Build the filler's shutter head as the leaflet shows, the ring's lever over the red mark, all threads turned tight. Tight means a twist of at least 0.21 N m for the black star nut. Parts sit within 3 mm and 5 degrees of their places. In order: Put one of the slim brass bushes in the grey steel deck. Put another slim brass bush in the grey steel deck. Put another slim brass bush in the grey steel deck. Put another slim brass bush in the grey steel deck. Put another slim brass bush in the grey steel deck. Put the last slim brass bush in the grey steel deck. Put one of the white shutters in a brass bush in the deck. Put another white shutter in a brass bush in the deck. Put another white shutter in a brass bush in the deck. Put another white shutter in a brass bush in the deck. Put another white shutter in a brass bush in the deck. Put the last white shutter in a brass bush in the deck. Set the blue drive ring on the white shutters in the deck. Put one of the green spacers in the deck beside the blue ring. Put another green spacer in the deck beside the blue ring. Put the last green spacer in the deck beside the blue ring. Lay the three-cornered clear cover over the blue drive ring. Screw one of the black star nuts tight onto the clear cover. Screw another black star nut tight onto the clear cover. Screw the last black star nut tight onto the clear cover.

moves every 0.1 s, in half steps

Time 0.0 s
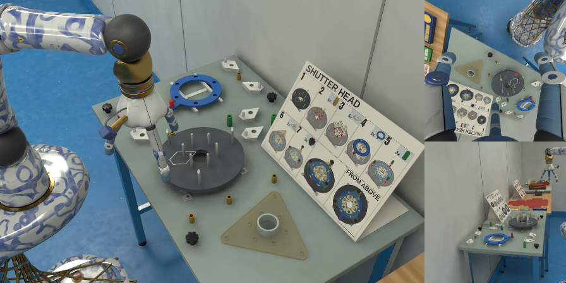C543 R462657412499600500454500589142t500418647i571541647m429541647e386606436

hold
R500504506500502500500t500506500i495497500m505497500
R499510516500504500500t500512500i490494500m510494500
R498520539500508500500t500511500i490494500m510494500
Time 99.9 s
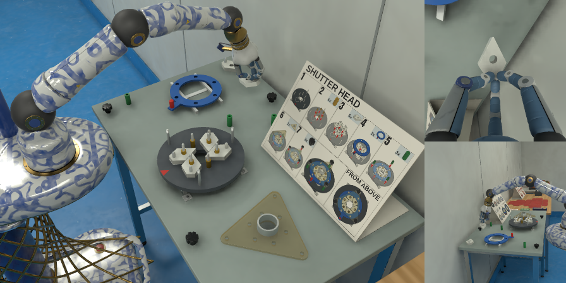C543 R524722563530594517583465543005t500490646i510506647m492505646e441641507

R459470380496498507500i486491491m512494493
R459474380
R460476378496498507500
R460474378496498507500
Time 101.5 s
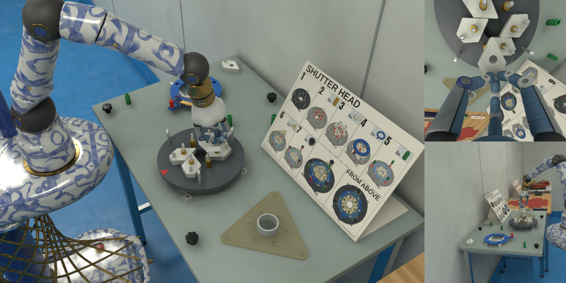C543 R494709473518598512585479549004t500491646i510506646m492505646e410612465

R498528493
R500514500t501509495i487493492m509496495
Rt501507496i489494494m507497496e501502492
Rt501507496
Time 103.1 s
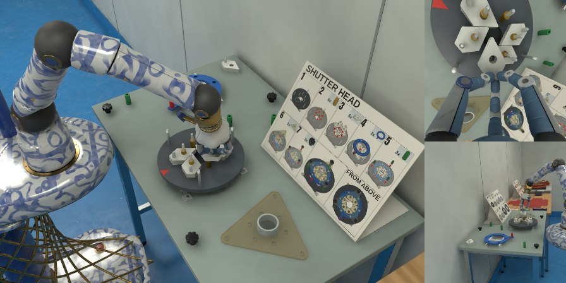C543 R493716472506594534586478545005t500490646i510506646m492505646e418620452

R503528499
R503530499
R500524500
R498518499
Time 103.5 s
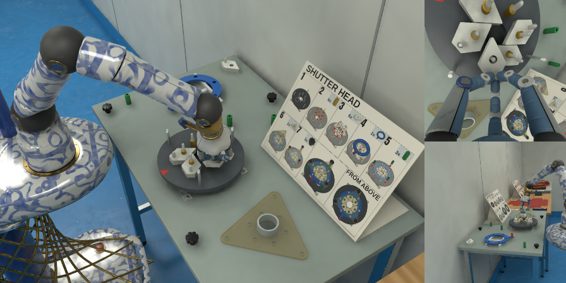C543 R494722471507594534587478545005t500490646i510506646m492505646e420622451

R497510501
R497504501
R497502501
hold
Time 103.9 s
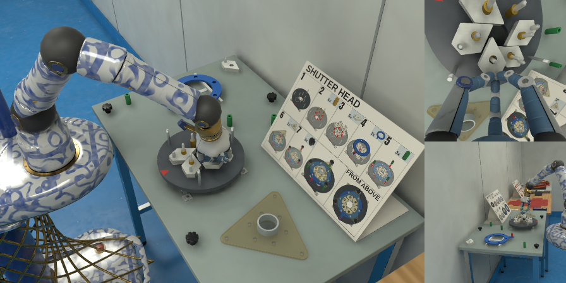C543 R493724472507594534587478545005t500490646i510506646m492505646e420622451

R500502500
R503506499
R503512499
R503516499
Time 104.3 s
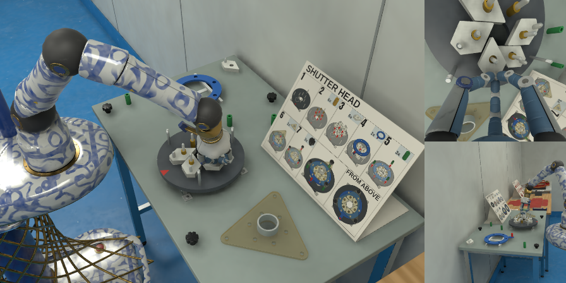C543 R494726471507594534587478545005t500490646i510506646m492505646e421623450

R500518500
R499518502500496500500t501506497i492495495m505498497
R499512502t500502499i497498499m502499499
R500506500t500499500i501500500m499500500
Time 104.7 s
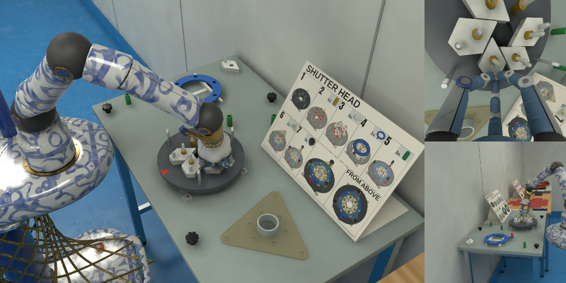C543 R494729472506594534586478546005t500490646i511506646m492505646e423625450

Rt500499500i501501500m499501500
Rt500498500i501501500m498501500
Rt500497500i502501500m498501500
Rt500494500i505503499m495503500
Rt500494500i505503500m494503500
